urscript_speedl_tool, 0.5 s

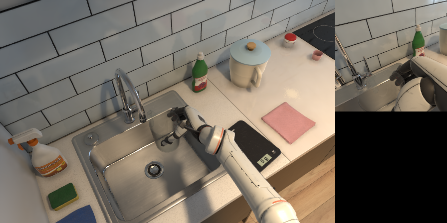R -47 876 613, -69 71 16, 22 0 98, 106, tips 21 2 179, 29 133 180, 5 127 178, -18 130 173, -39 132 153. Camera 1895, -5 78 62, 100 6 0

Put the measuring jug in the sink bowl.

speedl(in_tool([-0.032, -0.035, 0.133, 0.41, 0.01, -0.43]), a=5)
rq_move(83)
set_thumb([0.000, 0.000, 0.000])
set_index([0.000, 0.000, 0.000])
set_middle([0.000, 0.000, 0.000])
set_ring([0.000, 0.000, 0.000])
set_little([0.000, 0.000, 0.000])
